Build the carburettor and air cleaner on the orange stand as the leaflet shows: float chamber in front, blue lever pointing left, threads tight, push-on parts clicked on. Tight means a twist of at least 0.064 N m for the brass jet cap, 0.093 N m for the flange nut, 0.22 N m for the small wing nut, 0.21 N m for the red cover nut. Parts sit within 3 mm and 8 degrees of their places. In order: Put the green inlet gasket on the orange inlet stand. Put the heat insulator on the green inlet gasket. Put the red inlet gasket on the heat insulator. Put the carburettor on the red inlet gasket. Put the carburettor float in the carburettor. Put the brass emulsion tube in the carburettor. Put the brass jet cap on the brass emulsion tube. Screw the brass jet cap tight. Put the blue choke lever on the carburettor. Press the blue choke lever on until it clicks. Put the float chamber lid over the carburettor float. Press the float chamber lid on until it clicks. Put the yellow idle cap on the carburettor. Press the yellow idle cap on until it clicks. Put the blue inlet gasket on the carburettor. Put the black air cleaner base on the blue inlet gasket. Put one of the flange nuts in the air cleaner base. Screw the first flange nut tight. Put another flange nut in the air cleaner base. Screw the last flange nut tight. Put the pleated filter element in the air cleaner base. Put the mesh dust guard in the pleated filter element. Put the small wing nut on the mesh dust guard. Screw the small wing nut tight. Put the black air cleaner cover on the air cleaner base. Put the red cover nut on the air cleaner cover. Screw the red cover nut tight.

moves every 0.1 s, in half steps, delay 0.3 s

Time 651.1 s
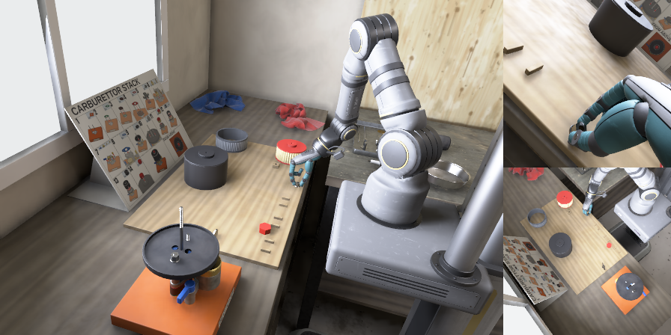C529 R555646489498598483401500515002t513530605i513551605m506536560e575531461

R497482497500498500500m500500497
R489464489
R471450469500494500500
R448446445500490500500
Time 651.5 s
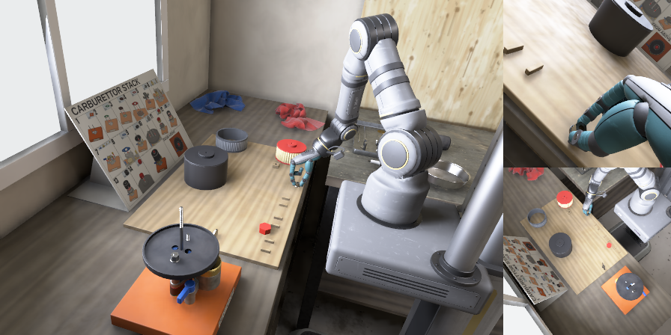C529 R555646489498598483401500515001t513530604i513551605m506536557e575531461

R424448422500486500500
R408452407500484500500
R396458399500482500500
R391462397500482500500
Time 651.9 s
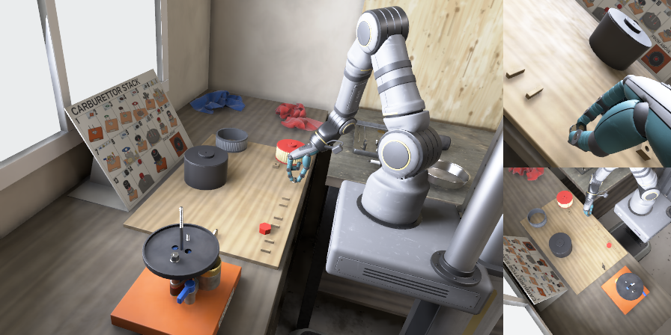C529 R550639484498598483401500512001t513530604i513551605m506537555e577526455

R388464396500482500500
R388464396498484501500
R392462394498484501500
R393462392499484503500
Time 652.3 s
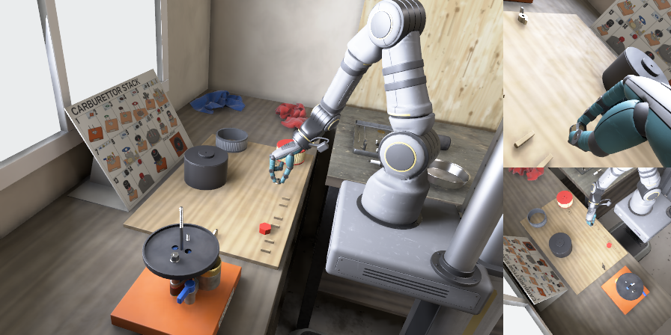C529 R535633468500599483400501503001t513530604i513551605m506537555e579521443

R398460387501482502500
R403460383501482502500
R410458379500480500500
R417458376498480501500
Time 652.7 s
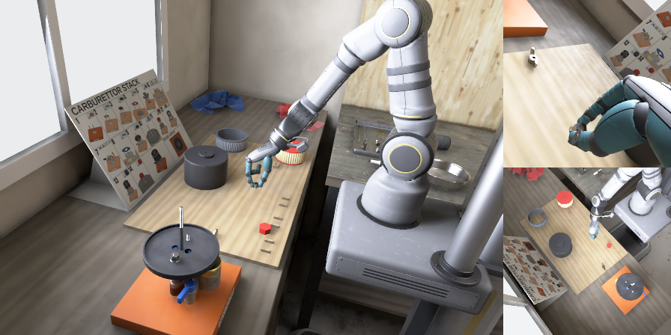C529 R518627452502599483400501494001t513530604i513551605m506537555e579519436

R424458371498480501500
R431456368498480501500
R438456363498480501500t500508498m500501499
R445454360500480500500
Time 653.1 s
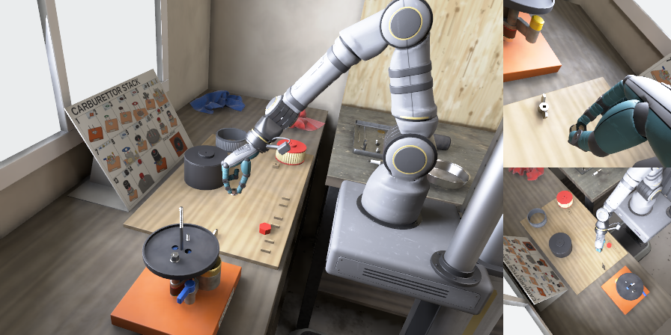C529 R504621433504599483401501483001t513530604i513551605m506537555e578518431

R449456359500480500500
R452456360501480502500
R453462368499482503500
R456472382498482501500
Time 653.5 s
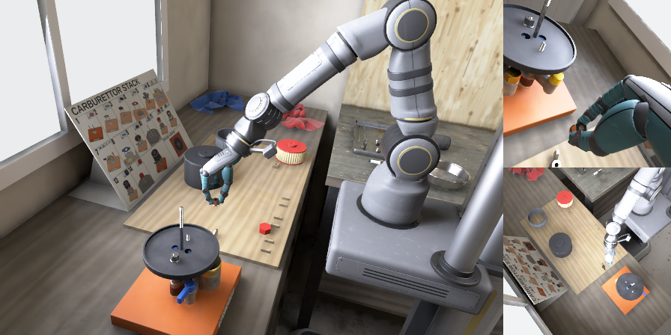C529 R495615415505598483403501474002t512530605i513551605m506537554e577519427

R462486408498486501500
R469500431498490501500
R478504459498494501500
R488504481
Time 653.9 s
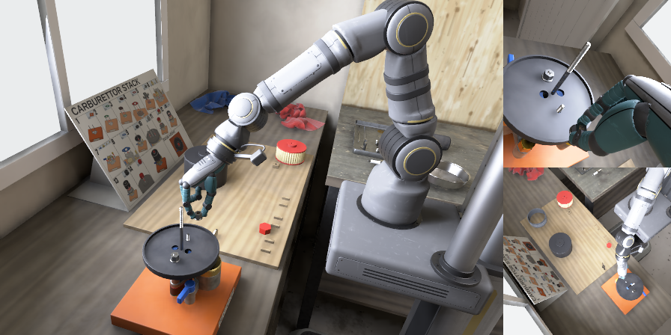C529 R487609392507599485407501463002t512530605i513551605m506538554e573520422

hold
hold
hold
hold
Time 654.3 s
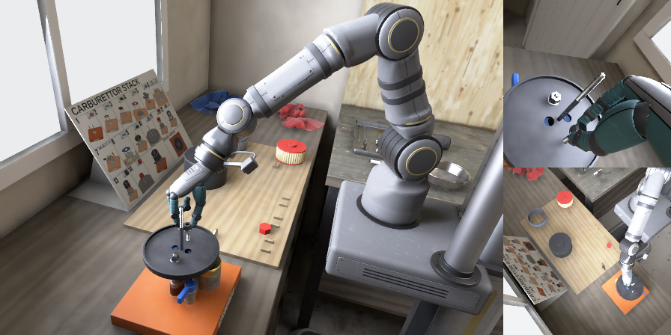C529 R484610385507598484409500459002t512530605i513551605m506538554e568522420

hold
R501500504
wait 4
R501500502
R501504504
R501506504t502508498
R501508504
R501510502
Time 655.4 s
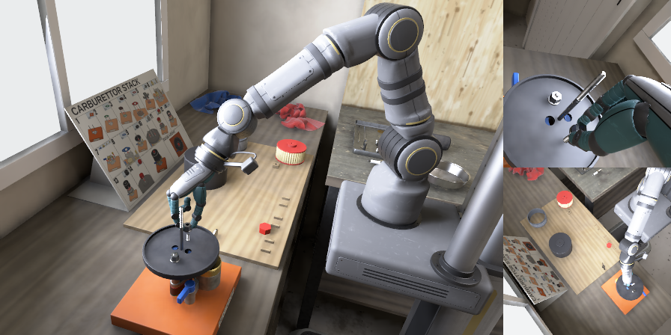C529 R484610385507598484409500460002t512530605i513551605m506538554e568522420

R501510502
R500512500
R501512502
R501514502
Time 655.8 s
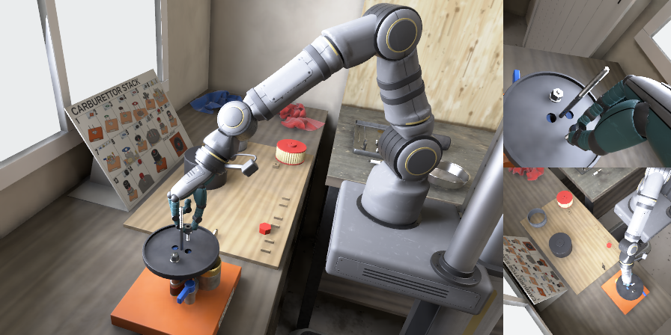C529 R484611385507598484409500460002t513530605i513551605m506538554e568522420

R501514502
R501514502
R501512502t500506498
R501508502
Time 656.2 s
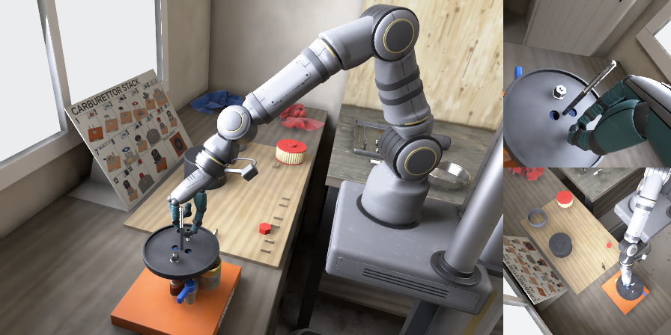C529 R484613385507598484409500459000t513531605i513550605m506538554e566523420

hold
hold
hold
R499500503502510499500
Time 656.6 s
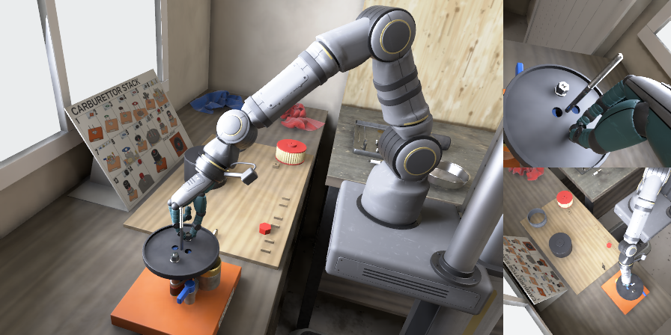C529 R484615385507598484409500459000t513532604i513549605m506537554e565523421

R501500502502518499500
R501502502501528497500
R501502502500534496500
R501502502500538496500
R501502502502538495500
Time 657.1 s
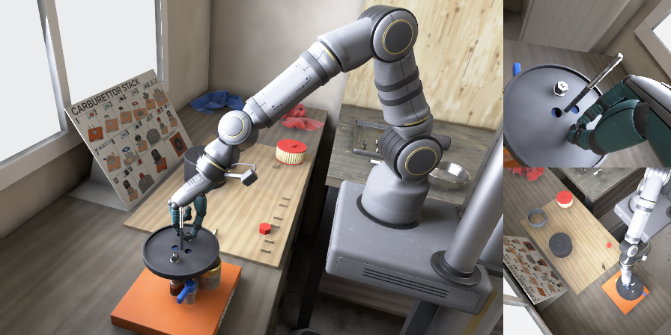C529 R484615385507599484407501464001t513531605i513551605m506537554e566523420

R501502502500538496500
R501502502501536497500
R501502504501536497500
R501502504501536497500
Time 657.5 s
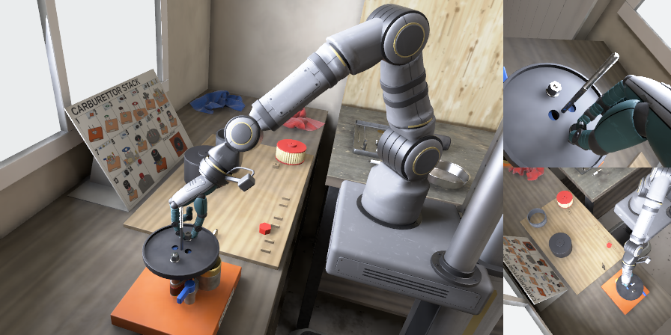C529 R484615385506598483402503483001t513531605i513552606m506537554e568522415

R501502504501536497500
R501502504499536498500
R501502504499536498500
R501502504500536500500
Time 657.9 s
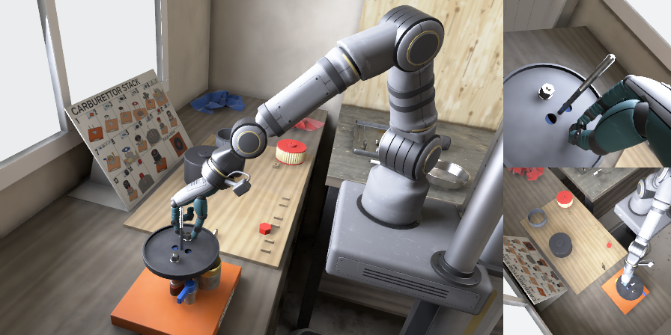C529 R484615385504598483400505502001t513531605i513552606m506537554e571523408

R503502503502538499500
R503502503502538499500
R503502503502542499500
R503502503501544502500e530540422
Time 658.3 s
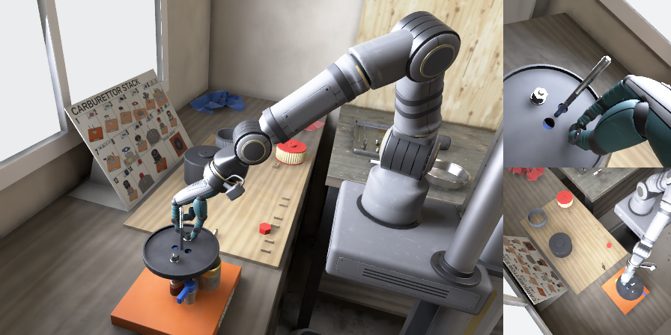C529 R484615385501598482402505521001t513531605i513551605m506537554e574524400

R503502503501548504500
R503500501501550504500
R503500501503552503500
R503500501503554503500
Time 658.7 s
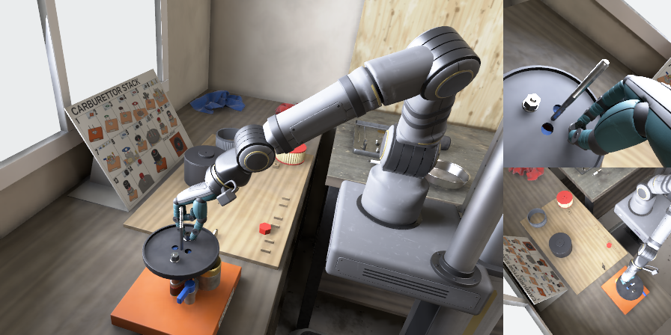C529 R485615385497598482409505542001t513531605i513552606m506537554e578528389

R504502500504554505500
R504502500504554505500
R504502500503554503500
R503502501503552501500
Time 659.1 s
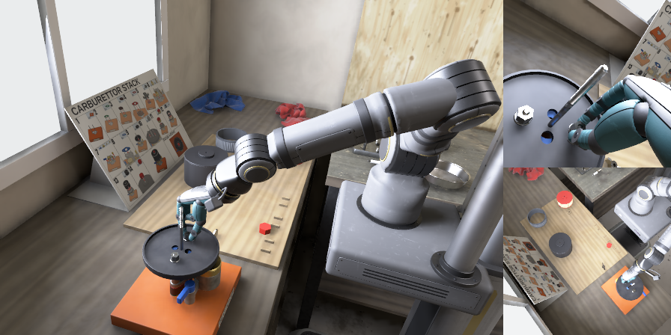C529 R485615385491598485422503562001t514531605i513551606m506537554e583537377

R503502501502550499500
R503502501501542497500
R503502503501530497500
hold
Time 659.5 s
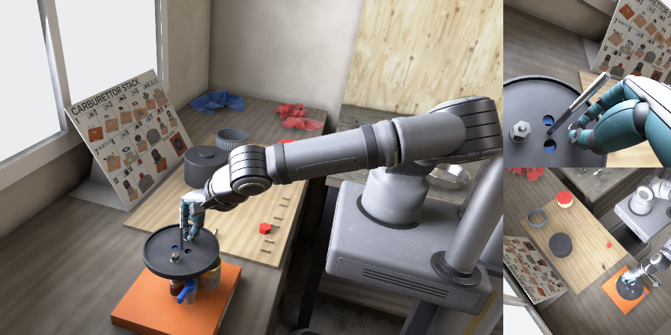C529 R485615385485598490445500583001t514531605i513552606m506537554e584546369

R503502503500508500500
hold
hold
hold
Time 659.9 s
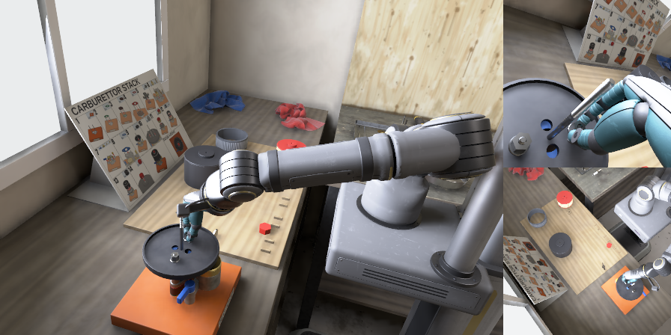C529 R485615385484598493459500591001t514531605i513552606m506537554e582552367

R501498502500500500500
hold
Rt499507498
hold
R501498502500500500500
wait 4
Rt500503499i501496499
Rt500499500i500501500
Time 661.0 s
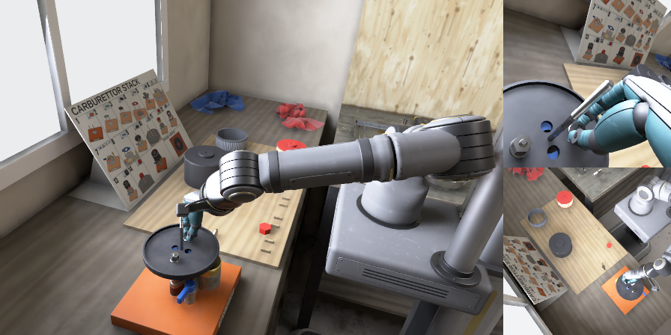C529 R485615384483598493460499591003t513529605i513553606m506537554e582552367

hold
Rt500498500i500501500
Rt500498500i500502500
R499500503t500496500i500503500
Rt500494500i500505500m500499503
Ri500502500m500499505
Rm500499506
Ri500499500m499500505
R501496502m499500504
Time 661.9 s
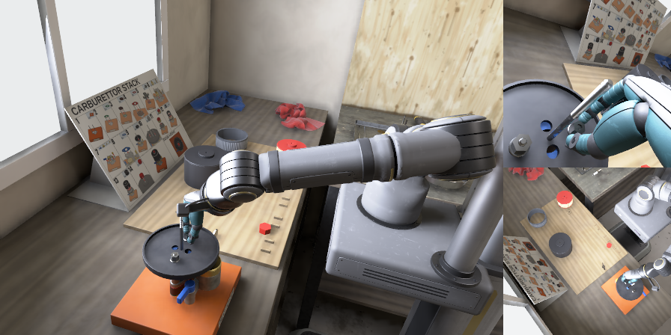C529 R485615384483598493460499591010t513524605i513557606m506537555e582552367

R501492504499500498500m500500502
R501484504
R501476504
R501474504
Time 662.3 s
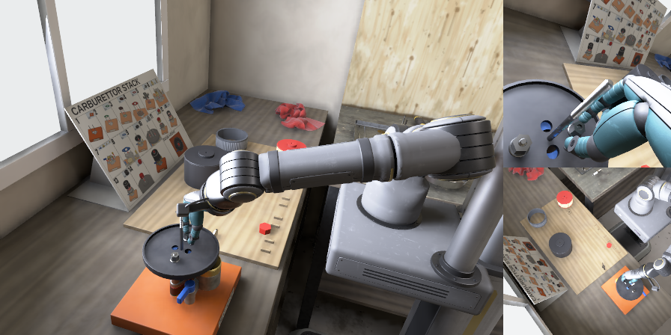C529 R485615384483598493460499591012t513522605i513557606m505536561e582552367

R501478502
R501486502
Rm500500501
hold
